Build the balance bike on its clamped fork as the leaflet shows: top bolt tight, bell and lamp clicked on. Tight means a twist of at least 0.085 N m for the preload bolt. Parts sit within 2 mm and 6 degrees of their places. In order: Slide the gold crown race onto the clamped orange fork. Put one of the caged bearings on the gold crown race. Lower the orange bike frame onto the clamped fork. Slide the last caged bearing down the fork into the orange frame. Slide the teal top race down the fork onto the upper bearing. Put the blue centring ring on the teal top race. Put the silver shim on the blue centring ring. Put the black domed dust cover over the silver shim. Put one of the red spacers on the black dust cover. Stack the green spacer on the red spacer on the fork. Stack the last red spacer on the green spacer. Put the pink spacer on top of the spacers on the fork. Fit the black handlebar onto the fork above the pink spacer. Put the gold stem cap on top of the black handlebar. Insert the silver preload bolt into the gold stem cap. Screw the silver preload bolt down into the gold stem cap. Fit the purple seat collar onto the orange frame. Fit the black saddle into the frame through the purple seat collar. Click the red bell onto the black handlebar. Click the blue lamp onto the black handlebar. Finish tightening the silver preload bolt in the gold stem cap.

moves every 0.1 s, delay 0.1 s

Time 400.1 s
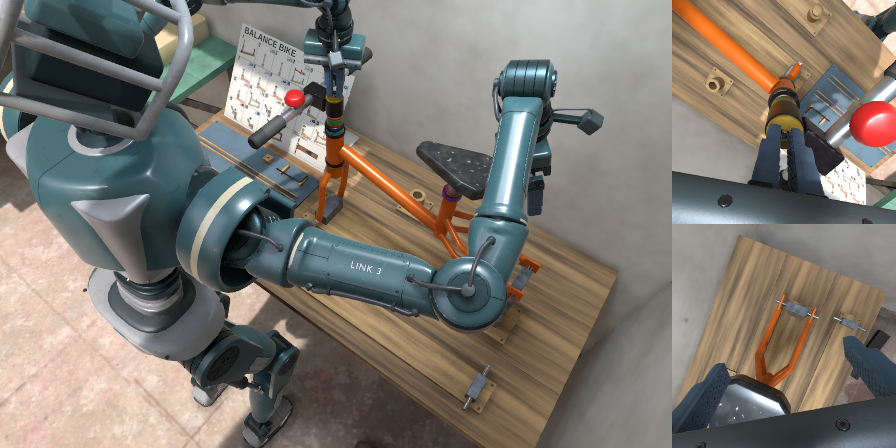C555 R578654383531595498495500400110e536630319 L497662450500600500404500527009e424615468

L499500500500502500500
hold
hold
L499500500500521500500
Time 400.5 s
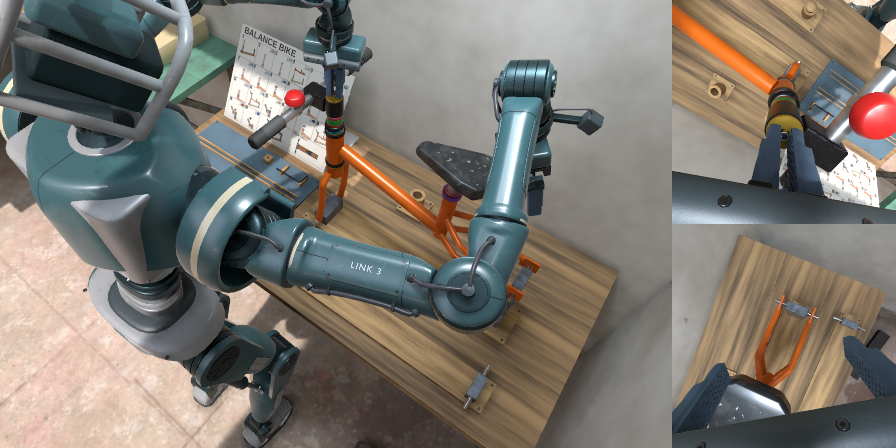C555 R578654383531595498495500400110e536630319 L497662450500600500405500531008e424615468

L499500500500539500500
L499500500500529501500
hold
L500500501500501500500
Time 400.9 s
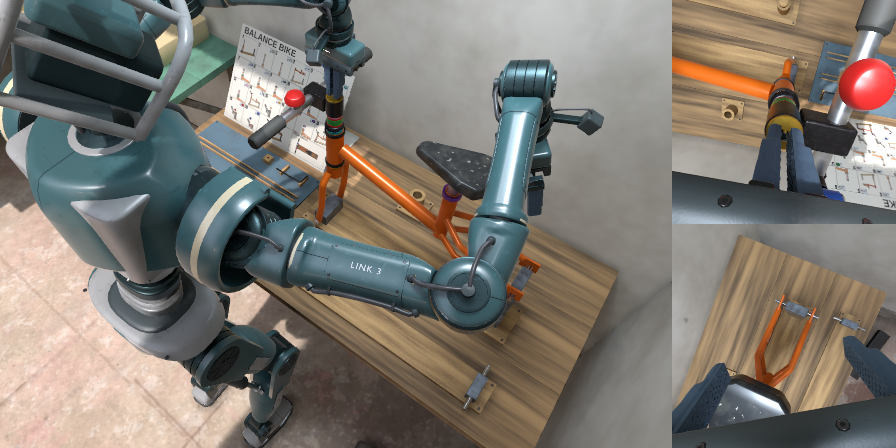C555 R578654383531595498495500400110e536630319 L497662450500600500423500563008e424616469

hold
L500500501500503500500
L500500501500521500500
L500500500500537500500
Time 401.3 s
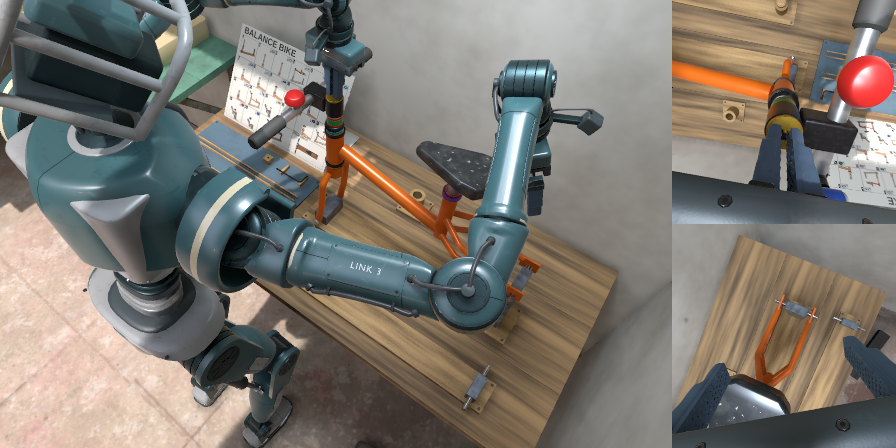C555 R578654383531595498495500400110e536630319 L497662450500600500428500569008e424617469

L499500500500528500500
hold
L499500500500502500500
hold
